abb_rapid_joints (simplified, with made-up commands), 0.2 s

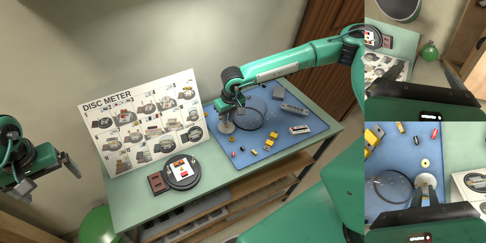R joints 100 38 -110 107 -86 75 -108, 554 -159 65, -1 0 -100, 8 100 0, 18. L joints 117 76 -96 110 -76 107 -144, 478 442 271, -1 -1 -100, 0 100 -1, 110. Torso joints 599. Base. Camera 109 242 763, 59 -26 -76, -48 -87 -7
T_ROB_R: MoveAbsJ [100.1,37.9,-109.5,106.7,-85.9,75.1,-108.3], v10, fine, tool0;
T_ROB_R: g_MoveTo 17.7;
T_ROB_L: MoveAbsJ [116.7,75.5,-95.6,109.5,-76.2,106.8,-144.3], v10, fine, tool0;
T_ROB_L: g_MoveTo 110.0;
Set_torso [598.6];
Set_base [0.0,0.0,0.0];

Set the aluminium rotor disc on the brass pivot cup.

T_ROB_R: MoveAbsJ [99.2,37.8,-109.9,106.6,-86.8,74.3,-108.1], v50, fine, tool0;
